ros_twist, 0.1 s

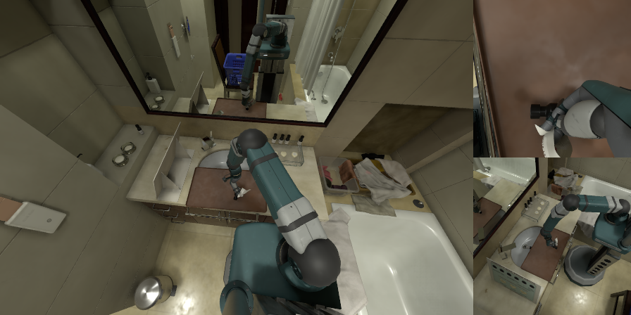R 381 218 831, -63 -50 -59, 43 41 -80, 0, tips 13 68 116, 20 52 122, 4 47 120. Base. Head 8 55. Camera 10 183 1755, 57 8 -82, 14 -99 0

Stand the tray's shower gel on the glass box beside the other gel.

twist: {linear: {x: 0.002, y: -0.002, z: -0.010}, angular: {x: 0.08, y: 0.09, z: 0.23}}
gripper: {position: 0.000}
thumb: {thumb_x: 0.000, thumb_y: 0.000, thumb_z: 0.000}
index: {index_x: 0.000, index_y: 0.000, index_z: 0.000}
middle: {middle_x: 0.000, middle_y: 0.000, middle_z: 0.000}
cmd_vel: {linear: {x: 0.000, y: 0.000}, angular: {z: 0.00}}
head: {pan: 0.00, tilt: 0.00}
